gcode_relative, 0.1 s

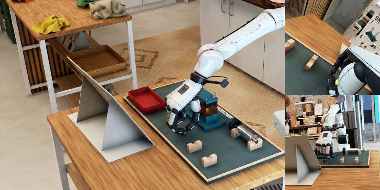R 672 235 42, -1 1 -100, 96 29 -1, 0, tips 24 51 155, 26 80 157, 9 63 93, -14 60 82, -30 59 75. Camera 970 1722 994, -9 -88 -46, -99 14 -8

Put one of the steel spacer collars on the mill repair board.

G91 G1 X0.6 Y-0.3 Z-7.4
